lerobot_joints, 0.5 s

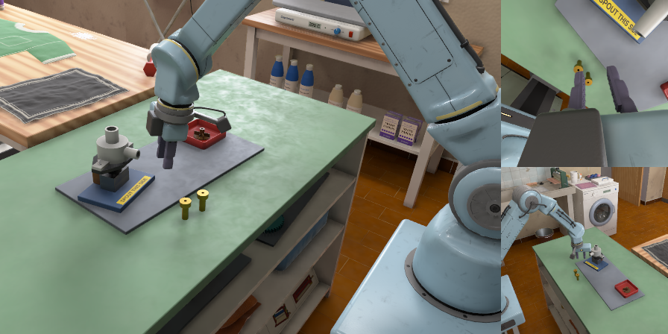R joints -4 39 4 104 -4 38 -66, 584 79 123, 8 11 -99, 85 -53 1, 30. Torso joints 479. Base. Camera 72 658 586, 43 -74 -52, -84 -54 9
{"j1.pos": -3.9, "j2.pos": 38.8, "j3.pos": 3.8, "j4.pos": 103.6, "j5.pos": -3.9, "j6.pos": 38.1, "j7.pos": -65.8, "grip.pos": 42, "t1.pos": 479.2, "forward.pos": 0.0, "left.pos": 0.0, "turn_left.pos": 0.0}

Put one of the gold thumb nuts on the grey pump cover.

{"j1.pos": -4.6, "j2.pos": 41.6, "j3.pos": 4.7, "j4.pos": 111.2, "j5.pos": -14.3, "j6.pos": 31.6, "j7.pos": -77.1, "grip.pos": 42, "t1.pos": 479.2, "forward.pos": 0.0, "left.pos": -0.2, "turn_left.pos": 0.0}
